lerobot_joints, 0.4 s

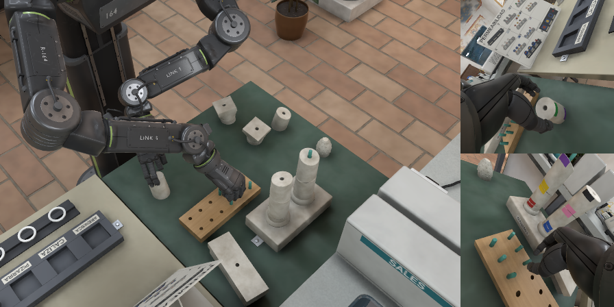R joints 72 37 -109 95 31 -42 71, 540 -111 66, 0 1 -100, 95 32 0, 8, tips 12 25 104, 13 54 105, 5 36 62, -8 34 56, -18 33 50. L joints 53 -7 -105 93 7 -78 76, 356 -197 77, 20 3 -98, -80 59 -14, 59, tips 13 -4 104, 20 -75 106, 5 -75 106, -9 -34 55, -19 -34 49. Torso joints 755. Base. Camera 998 -637 1067, -42 48 -77, 76 66 0
{"right_j1.pos": 72.1, "right_j2.pos": 36.9, "right_j3.pos": -108.7, "right_j4.pos": 94.5, "right_j5.pos": 31.5, "right_j6.pos": -42.1, "right_j7.pos": 71.3, "right_grip.pos": 10, "right_thumb_x.pos": 12.4, "right_thumb_y.pos": 24.7, "right_thumb_z.pos": 104.4, "right_index_x.pos": 12.9, "right_index_y.pos": 54.2, "right_index_z.pos": 105.1, "right_middle_x.pos": 5.2, "right_middle_y.pos": 36.3, "right_middle_z.pos": 62.0, "right_ring_x.pos": -8.3, "right_ring_y.pos": 33.7, "right_ring_z.pos": 55.6, "right_little_x.pos": -18.1, "right_little_y.pos": 32.6, "right_little_z.pos": 50.1, "left_j1.pos": 53.5, "left_j2.pos": -6.5, "left_j3.pos": -104.9, "left_j4.pos": 92.8, "left_j5.pos": 7.0, "left_j6.pos": -77.7, "left_j7.pos": 75.5, "left_grip.pos": 73, "left_thumb_x.pos": 12.5, "left_thumb_y.pos": -3.5, "left_thumb_z.pos": 104.4, "left_index_x.pos": 20.0, "left_index_y.pos": -75.1, "left_index_z.pos": 105.6, "left_middle_x.pos": 5.1, "left_middle_y.pos": -75.0, "left_middle_z.pos": 105.6, "left_ring_x.pos": -8.5, "left_ring_y.pos": -34.0, "left_ring_z.pos": 55.1, "left_little_x.pos": -18.6, "left_little_y.pos": -33.6, "left_little_z.pos": 49.1, "t1.pos": 755.2, "forward.pos": 0.0, "left.pos": 0.0, "turn_left.pos": 0.0}

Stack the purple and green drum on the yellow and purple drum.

{"right_j1.pos": 72.1, "right_j2.pos": 36.9, "right_j3.pos": -108.7, "right_j4.pos": 94.5, "right_j5.pos": 31.5, "right_j6.pos": -42.1, "right_j7.pos": 71.3, "right_grip.pos": 10, "right_thumb_x.pos": 12.2, "right_thumb_y.pos": 24.1, "right_thumb_z.pos": 104.5, "right_index_x.pos": 12.6, "right_index_y.pos": 53.9, "right_index_z.pos": 104.9, "right_middle_x.pos": 5.1, "right_middle_y.pos": 36.4, "right_middle_z.pos": 61.9, "right_ring_x.pos": -8.3, "right_ring_y.pos": 33.8, "right_ring_z.pos": 55.2, "right_little_x.pos": -17.9, "right_little_y.pos": 32.5, "right_little_z.pos": 50.1, "left_j1.pos": 48.6, "left_j2.pos": -5.3, "left_j3.pos": -103.2, "left_j4.pos": 89.1, "left_j5.pos": 2.5, "left_j6.pos": -73.7, "left_j7.pos": 72.8, "left_grip.pos": 74, "left_thumb_x.pos": 12.4, "left_thumb_y.pos": -3.8, "left_thumb_z.pos": 104.4, "left_index_x.pos": 20.0, "left_index_y.pos": -75.2, "left_index_z.pos": 105.6, "left_middle_x.pos": 5.1, "left_middle_y.pos": -74.5, "left_middle_z.pos": 105.6, "left_ring_x.pos": -8.5, "left_ring_y.pos": -33.9, "left_ring_z.pos": 54.5, "left_little_x.pos": -18.4, "left_little_y.pos": -33.6, "left_little_z.pos": 49.2, "t1.pos": 754.9, "forward.pos": 0.0, "left.pos": 0.0, "turn_left.pos": 0.0}
